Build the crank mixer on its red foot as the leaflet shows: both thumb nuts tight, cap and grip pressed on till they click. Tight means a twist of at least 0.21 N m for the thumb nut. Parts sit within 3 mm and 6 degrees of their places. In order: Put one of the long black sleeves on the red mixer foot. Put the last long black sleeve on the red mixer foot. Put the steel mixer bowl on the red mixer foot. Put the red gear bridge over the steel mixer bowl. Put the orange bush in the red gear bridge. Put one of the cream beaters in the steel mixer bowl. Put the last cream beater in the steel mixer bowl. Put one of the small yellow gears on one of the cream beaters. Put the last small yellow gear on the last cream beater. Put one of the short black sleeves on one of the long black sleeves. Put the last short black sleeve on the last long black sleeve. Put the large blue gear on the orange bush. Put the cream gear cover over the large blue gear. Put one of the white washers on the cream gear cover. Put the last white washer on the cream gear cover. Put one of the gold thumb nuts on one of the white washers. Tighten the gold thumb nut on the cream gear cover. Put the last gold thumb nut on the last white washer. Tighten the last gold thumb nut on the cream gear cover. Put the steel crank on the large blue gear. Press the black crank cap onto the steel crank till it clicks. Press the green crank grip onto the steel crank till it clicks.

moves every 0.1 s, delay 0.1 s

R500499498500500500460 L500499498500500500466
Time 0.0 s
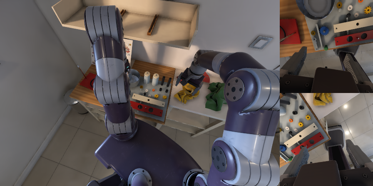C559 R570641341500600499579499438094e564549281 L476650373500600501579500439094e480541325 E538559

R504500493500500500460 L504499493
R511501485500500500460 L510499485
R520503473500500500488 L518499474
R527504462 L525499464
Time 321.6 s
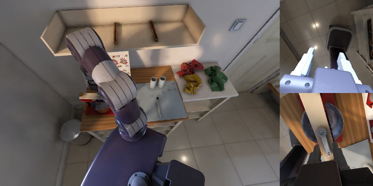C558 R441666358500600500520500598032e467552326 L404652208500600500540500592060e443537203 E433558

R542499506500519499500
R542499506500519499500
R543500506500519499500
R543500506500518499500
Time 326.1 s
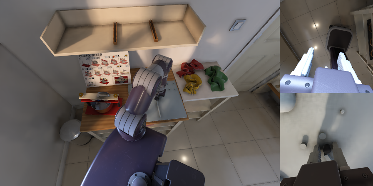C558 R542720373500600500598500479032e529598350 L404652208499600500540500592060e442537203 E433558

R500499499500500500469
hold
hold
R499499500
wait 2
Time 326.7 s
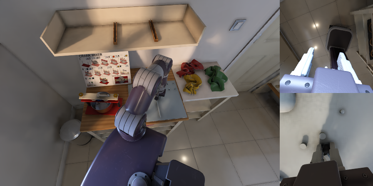C558 R542720373499600500598500479019e529598350 L404652208499600500540500592060e442537203 E433558

hold
R498488499
R495476498
R485466496500497500500
R475459495500494500500
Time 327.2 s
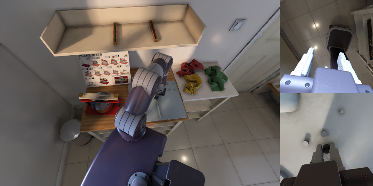C558 R540713373500600500598500480019e526589349 L403652208499600500540500592060e442537203 E433558

R469455495499492500500
R467453494499492500500
R467454493499492501500
R467454494499492501500
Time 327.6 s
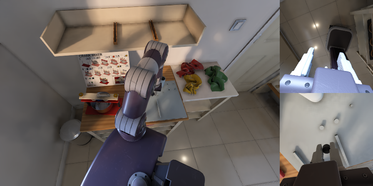C558 R528694371501600501600499491019e515570344 L404652208499600500540500592060e442537203 E433558

R466454494499492501500
R464456493499492501500
R459461492499490501500
R454467492499489501500
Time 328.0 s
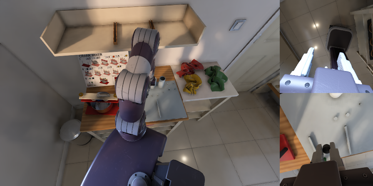C558 R513675369501600500600499503019e503555335 L404652208499600500540500592060e442537203 E433558

R449476491499488501500
R446485491499487501500
R444493491499486501500
R443498491499486501500
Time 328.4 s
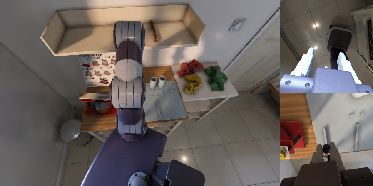C558 R492666366501600500598499521019e491549330 L404652208499600500540500592060e443537203 E433558

R442499490500486502500
R443499490500486502500
R444500490499486502500
R443500490499486501500
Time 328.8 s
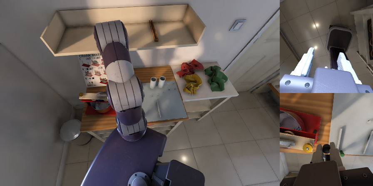C558 R468666362501600500591499541019e478550328 L404652208499600500540500592060e443537203 E433558

R442499491500486501500
R443500490500487502500
R446500490499487502500
R453500492499488501500
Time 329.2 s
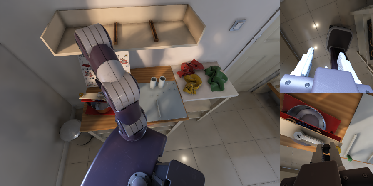C558 R444666359501600500581499558019e465553326 L404652208499600500540500592060e443537203 E433558

R464504494500491501500
R475508495500494501500
R486511497
R495512498500499501500
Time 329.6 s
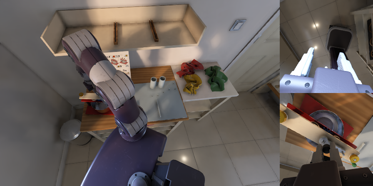C558 R430669357501600500574499568019e458557326 L404652208499600500540500592060e443537203 E433558

R500508499
hold
hold
hold
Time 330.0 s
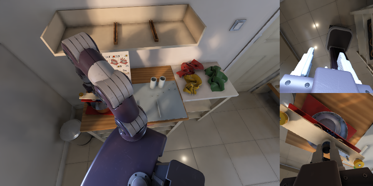C558 R429672357500600500574500568019e457558327 L404652208499600500540500592060e443537203 E433558

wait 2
R501499500
R502499500
hold
R501499499
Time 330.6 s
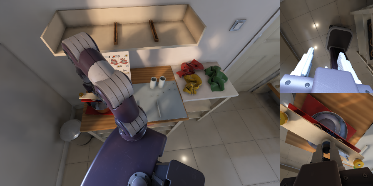C558 R429672357500600500574500568019e457558327 L404652208500600500540500592060e443537203 E433558

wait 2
R501502499
R501504499
R501505499
R500504499
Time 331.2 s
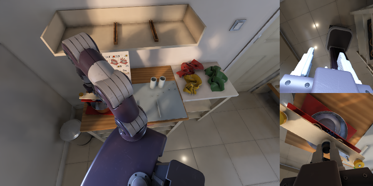C558 R429673357500600500574500568019e457559327 L404652208500600500540500592060e443537203 E433558

R500504499
R501504499
R501504499
R501506499
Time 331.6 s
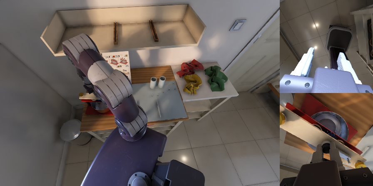C558 R429675357500600500574500568019e456560328 L404652208499600500540500592060e443537203 E433558

R501508499
R500500500500500500500
hold
hold
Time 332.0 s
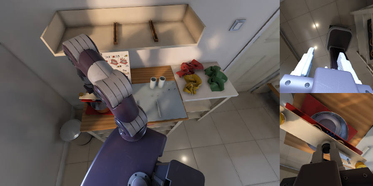C558 R429675357500600500573500568019e456560328 L404652208499600500540500592060e443537203 E433558

hold
hold
hold
R501499499500500500514
R501499499499500500513
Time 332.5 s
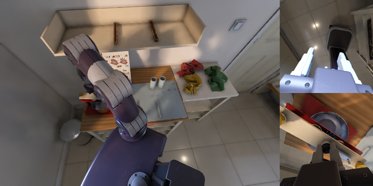C558 R429675357500600500574500568022e456560328 L404652208499600500540500592060e443537203 E433558

hold
R502491500500500500500
R504482500
R513480500500504500500
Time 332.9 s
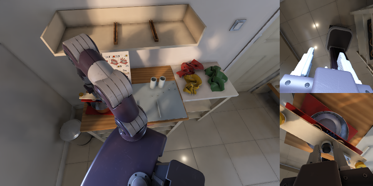C558 R430673357500600500574500568032e458558327 L404652208500600500540500592060e443537203 E433558

R523484502499508499500
R535490503498512498500
R546495504498515498500
R548499501498516498500
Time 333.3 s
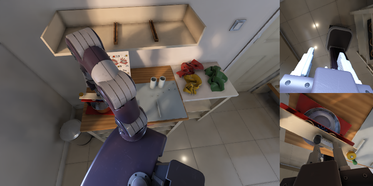C558 R441667358501600498582500557032e466553327 L404652208500600500540500592060e443537203 E433558

R546500498498516498508
R538500496498513497500
R529499494498510498500
R526499491498509498500
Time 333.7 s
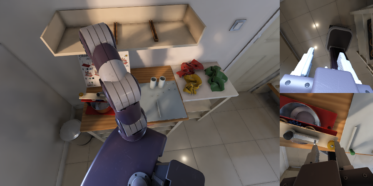C558 R458667357502600494592500539040e474550327 L404652208500600500540500592060e443537203 E433558

R527500489498510498500
R530500487498511498500
R532499486498511498500
R529499487498510499500
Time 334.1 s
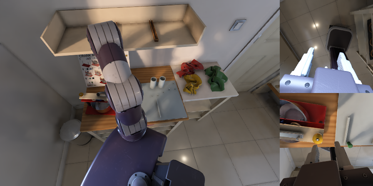C558 R470667352503600491597499525040e481548326 L404652208500600500540500592060e443537203 E433558

R523501489498508499500
R525507487498509499500
R530515482497511499500
R532525478497511499500
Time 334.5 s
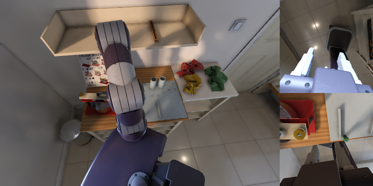C558 R481669347502599488599500511040e487549327 L404652208500600500540500592060e443537203 E433558

R531533475497511499500
R529538474497510499500
R526539475498510499500
R524540475498509500500
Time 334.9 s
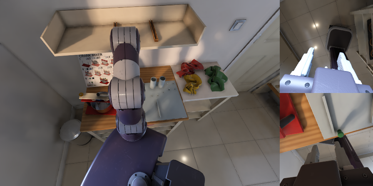C558 R494684337500598483600500495040e495560336 L404652208499600500540500592060e443537203 E433558

R523539476498509501500
R520535478499508501500e528535508 Le499500500
R516528482500506501500e523529501 Le498500500
R509519487500504500500e515521498 Le498500500
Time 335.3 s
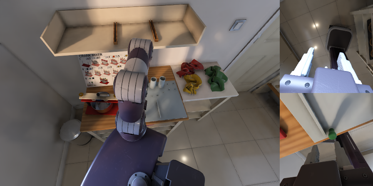C558 R503699327495598480598501482040e508575340 L404651208499600500540500592060e442537203 E433558

R504512492500503500500e507513497 Le498499500
R501507497e503507499
hold
hold
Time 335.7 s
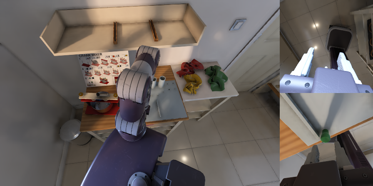C558 R506704324494598480598502479040e511578340 L404651208499600500540500592060e442536203 E433558

R499499500
hold
hold
R500508499
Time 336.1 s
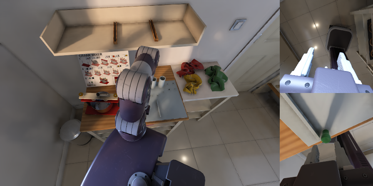C558 R506704324494598480598502479040e510578340 L404651208499600500540500592060e442536203 E433558

R500516499
R500520500
R500519500
R500514500
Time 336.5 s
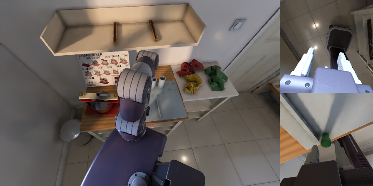C558 R506711324494598480598502479040e510586340 L404651208499600500540500592060e442536203 E433558

R499509499
hold
hold
hold
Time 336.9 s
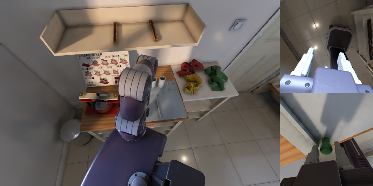C558 R506714324494598480598502479040e510588340 L404651208499600500540500592060e442536203 E433558

R500500500500500500460
hold
hold
R500499499
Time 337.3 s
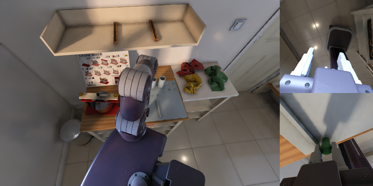C558 R506714324494598480598502479027e510589340 L404651208499600500540500592060e442536203 E433558

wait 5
R499500500
hold
hold
hold
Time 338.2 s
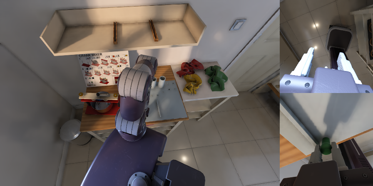C558 R506714324494598480598502479027e510589340 L404651208499600500540500592060e442536203 E433558

R499489499
R497477500
R492465503500497499500e489466505 Le500499500
R487457506500495499500e482458509 Le501500500
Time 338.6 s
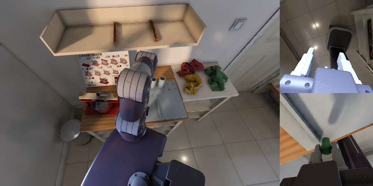C558 R504706325495598480598501480027e507580340 L403652208499600500540500592060e442536203 E433558

R485453508500494499500
R484452508500494499500
R484452508499493499500
R482451508499493499500
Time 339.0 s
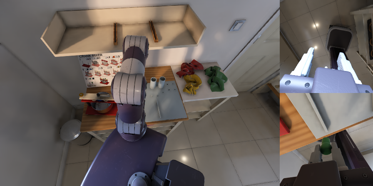C558 R497687329499598481599499490027e497561336 L404653208499600500540500592060e442538203 E433558

R479455509500493499500
R477461511500492500500
R478471511499492500500
R479479510499493500500
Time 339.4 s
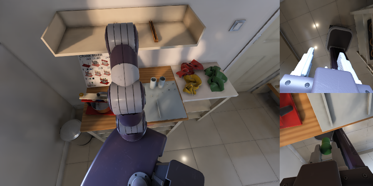C558 R488670334503598481600497501027e489547325 L404653208499600500540500592060e442538203 E433558

R480485510500494500500
R479488511500493500500
R475490513500491500500
R470491515500489500500
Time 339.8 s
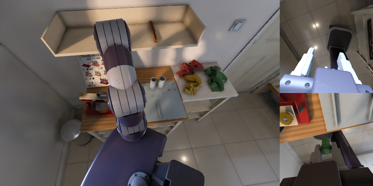C558 R479665339507598482599496512027e483545322 L404653208499600500540500592060e442538203 E433558

R472494514500490501500
R477497512500492501500
R476499513500492501500
R471499514500490501500
